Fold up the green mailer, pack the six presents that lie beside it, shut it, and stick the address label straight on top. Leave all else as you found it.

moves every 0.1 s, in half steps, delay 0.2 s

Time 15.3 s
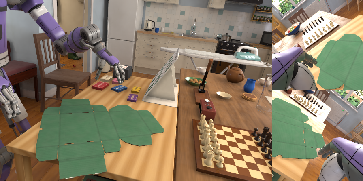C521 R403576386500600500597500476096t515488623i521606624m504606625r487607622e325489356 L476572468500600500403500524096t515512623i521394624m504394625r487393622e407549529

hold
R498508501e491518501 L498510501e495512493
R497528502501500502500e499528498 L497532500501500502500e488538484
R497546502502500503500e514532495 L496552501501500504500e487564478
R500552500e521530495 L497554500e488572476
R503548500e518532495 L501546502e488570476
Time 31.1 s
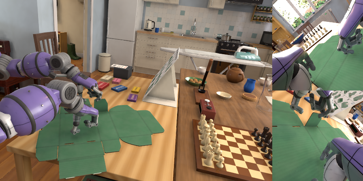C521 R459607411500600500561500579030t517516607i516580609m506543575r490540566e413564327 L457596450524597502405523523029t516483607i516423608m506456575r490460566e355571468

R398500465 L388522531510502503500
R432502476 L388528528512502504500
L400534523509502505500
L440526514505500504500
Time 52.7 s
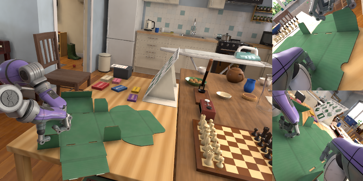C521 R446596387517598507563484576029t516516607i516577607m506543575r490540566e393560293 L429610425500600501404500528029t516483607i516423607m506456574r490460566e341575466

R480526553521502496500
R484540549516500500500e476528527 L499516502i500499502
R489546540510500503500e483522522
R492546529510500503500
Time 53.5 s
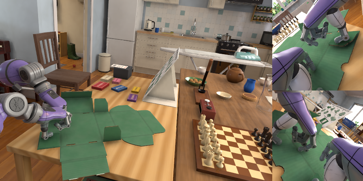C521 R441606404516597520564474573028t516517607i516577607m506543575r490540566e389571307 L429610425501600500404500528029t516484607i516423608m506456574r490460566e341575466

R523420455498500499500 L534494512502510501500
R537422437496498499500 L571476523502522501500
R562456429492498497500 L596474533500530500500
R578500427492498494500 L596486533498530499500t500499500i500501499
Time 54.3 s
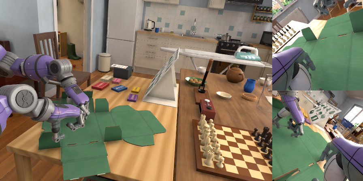C521 R461593381520597514561476575028t517517607i516577607m506543575r490540566e399556292 L450606432500600501413499549029t516483607i516422608m506456574r490460566e360567470

R578542419492498494500
R564546426492498494500
R540530450
R514510483
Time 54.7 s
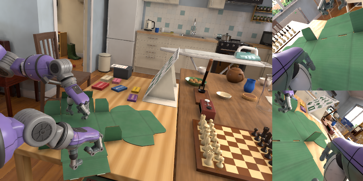C521 R478602364524597509559478578028t517517607i516577607m506543575r490540566e402548287 L450606432500600501413500549029t516483607i516423608m506456574r490460566e361567470

hold
hold
hold
hold
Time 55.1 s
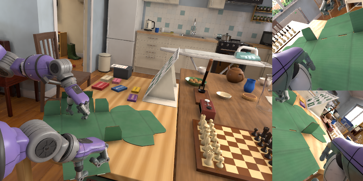C521 R481604360525596508559478578028t517517607i516577607m506543575r490540566e403546287 L450606432500600501413500549029t516483607i516423608m506456574r490460566e361567470

L498502499
hold
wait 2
R503518502 L503516500
R506534505 L506530499
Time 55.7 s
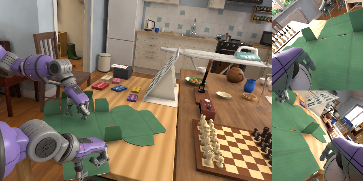C521 R481604360525596508559478578028t517517607i516577607m506543575r490540566e403546287 L450606432500600501413500549029t516483607i516423608m506456574r490460566e360567470

R505532507 L506532499
R501518506 L503522500
R497510508
R497506510 L500516500
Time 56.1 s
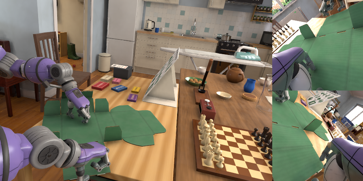C521 R482609361525596508559478578028t517517607i516577607m506543575r490540566e404549289 L451610432500600500413500549028t516483607i516423607m506456574r490460566e361568469

R500502510 L500516497
R501498508t499500500 L501518496
R499490507 Li500499501
R499480507
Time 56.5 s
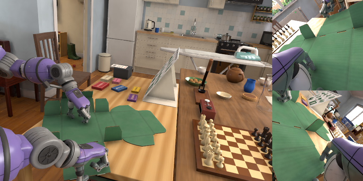C521 R481610362525596508559478578028t516517607i516577607m506543575r490540566e403550290 L451610432500600501413500549028t516483607i516423607m506456574r490460566e361568468

R500472510499500502500t502500500 Lt500501500
R499464514498500503500
R497462523495500503500t504501500 Li500498501
R494462531493502505500
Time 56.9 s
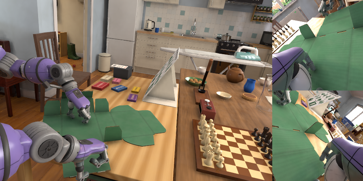C521 R481607363525597507559479578029t514516607i516577607m506543575r490540566e404549290 L451610431500600501413500548028t516483607i516424607m506456574r490460566e361568468

R489466543494502508500t505501499 Li499497501
R488470547493502509500t506502499
R491482537495502506500
R497498520t507502499 Li499497502
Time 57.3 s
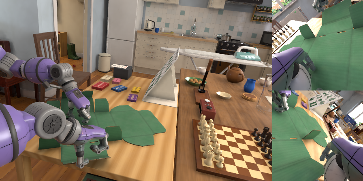C521 R479598367522598502560485579029t513516607i516577607m506543575r490540566e406549292 L451610431500600501413500548029t515484607i516424607m506456574r490460566e361568468

Rt506501499
Lt501500500
Rt504499500
Lt502500500
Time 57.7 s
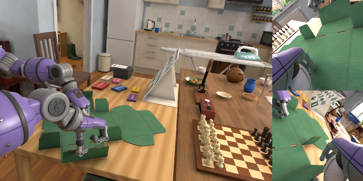C521 R478595372519598500560488579027t517518606i516577607m506543575r490540566e409549294 L451610431500600501413500549029t515484607i516423607m506456574r490460566e361568468

Rt501498500
Rt500499500
R497498513502500501500t499499500
R489488537509502502500t499499500 Li499496502
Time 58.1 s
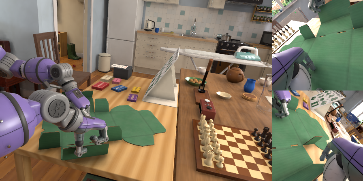C521 R478596372519598500560488579028t519517607i516577607m506543574r490540566e409550295 L451610431501600501413500549029t515483607i516423607m506456574r490460566e361568468

R484484556516504502500t499499500
R484494559520506501500e497522520
R484510559520506501500 Lt502500500
R484528559516504502500
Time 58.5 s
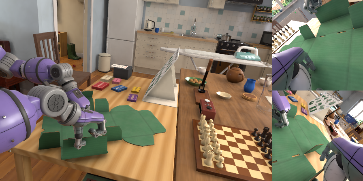C521 R475594380518598507562483577029t516516607i516577607m506543574r490540566e409552297 L451610431501600501413500549029t515483607i516423607m506456574r490460566e361568468

R487544548510502503500 Lt503501500
R492552532509500502500t500500499
R498548516509500502500 L500512500
R499530507 L498504503
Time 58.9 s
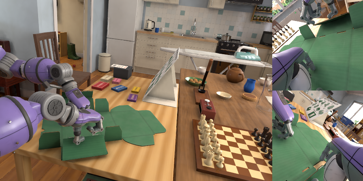C521 R472600392517597517564476573029t517516607i516577607m506543574r490540566e407558303 L451610431501600501413500549029t516483607i516423607m506456574r490460566e361568468

R502498501 L499490494500510500500i499496502
R503462492 L504474473500530500500
R498438480495490496500 L507474449500546500500t498500500i500501500
R481430469489472491500 L509496441500552500500i501503499
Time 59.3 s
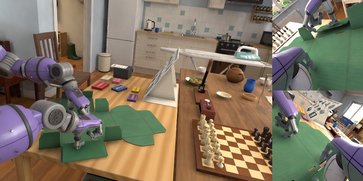C521 R471603393516597520564474572028t516517607i516577607m506543574r490540566e405561305 L451609430501600501416500554031t518484607i515420609m506456574r490460566e361568469

R455444470483456486500t500505500i500495500 L506514451500542500500
R424464480481448485500t501511500i501490500 L503510474500522500500i500502499
R402480488481448485500t501512500i501488500 Li500501499
R396486489481448485500i501493500
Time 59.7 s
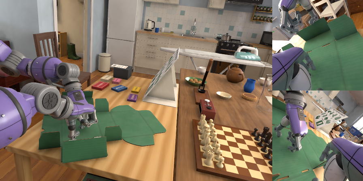C521 R465590387520597515544477587024t516519607i516574608m506543574r490540566e408551296 L452608420501600501437500578030t516484607i516422608m506456574r490460566e370564466

R402494488480446487500t501504500i501495500
R411510490480446487500t500503500
R431518494484456488500t500497499i501496499m500500499r500500499
R466512498492478494500i500499500m500501500r500501500
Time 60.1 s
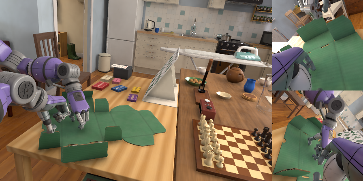C521 R445588385526596511506487599008t518530607i518564608m506543574r490540566e407543287 L452608420501600501438500578029t516484607i516423607m506456574r490460566e370564466

Rt500501500r500501500
R500500500t501507498i501494497m500500499r500500499 L500502500
Rt500500501i499500500m500499500r500499500
Rt500501500i500499500
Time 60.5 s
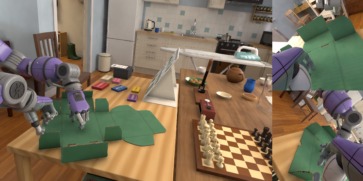C521 R438590384529595510491493599009t517529606i518562607m506544574r490541566e406541285 L452608420501600501437500578029t516484607i516423607m506456574r490460566e370564466

R500504500t500500501i499502502m500500501r500500501 L500502500
R500524500t500501499i500499500 L500518500
R497546500t500501500i500499500 L498534499
R497544500 L498528499
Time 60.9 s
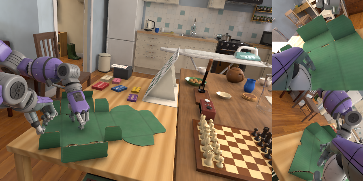C521 R438590384529595510491492599005t518532606i518561608m506543574r490540566e406541285 L452609420501600501437500578029t516484607i516423607m506456574r490460566e370564466

R500530500t500504499i500497499m500500498r500500498
R503516500t500503500i500498500m500501500r500500499 L497524500
Rt500503499i500498499m500500499
R503502500t500499501i500500501m500500501r500500501 Li500500501
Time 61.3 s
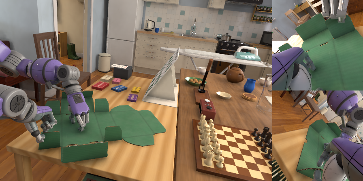C521 R437598384529595510491492599002t518534606i518559607m506543573r490540565e404544286 L452610420501600501437500578029t516483607i516423607m506456574r490460566e370565465

Rt500499500i500499500
Rt501503499i501496499m500500499r500500499
Rt500504500i500496500m500500501r500500501
Rt500504501i500496501r500500501
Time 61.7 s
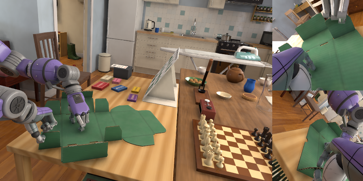C521 R437598384529595510491493599001t518534606i518558607m506543574r490540566e404544286 L452610420501600501437500578029t516483607i516423607m506456574r490460566e370565465

Ri500496501r500500501
Rt500499499i500499499 Li500500502
Rt501503497i501496497m500500498r500500497
Rt501507495i502493495m500500497
Rt501508496m500500497r500500497
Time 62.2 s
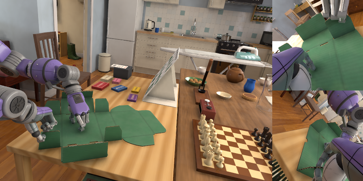C521 R437598384529595510491492599000t518537607i519554608m506543574r490540566e404544286 L452610420501600501437500578029t516483607i516423607m506456574r490460566e370565465

Rt501509496i501492495m500500497r500500497
R503500500m500500497r500500497 Li500499502
R512494507m500500497r500500497
R524486514502500501500m500500497r500500497
